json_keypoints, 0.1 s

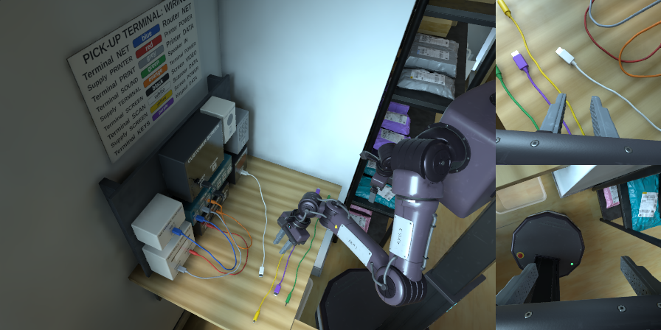R 262 -20 110, 2 -17 -99, 35 -92 16, 110. L 267 436 71, 4 45 -89, 100 -7 1, 32. Base. Camera -182 835 1110, 59 -35 -73, -51 -86 0
{"right": {"points": [260.0, -0.1, 227.8, 239.5, 39.9, 99.0, 285.4, -79.9, 120.1]}, "left": {"points": [262.7, 381.3, 178.2, 293.3, 433.8, 71.5, 241.6, 437.4, 71.0]}, "base": [0.0, 0.0, 0.000]}

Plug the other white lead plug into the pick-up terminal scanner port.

{"right": {"points": [259.9, -0.3, 227.9, 239.4, 39.7, 99.0, 285.4, -80.0, 120.1]}, "left": {"points": [234.6, 394.2, 174.3, 255.7, 451.1, 67.6, 204.2, 446.6, 67.5]}, "base": [0.1, 0.1, 0.000]}
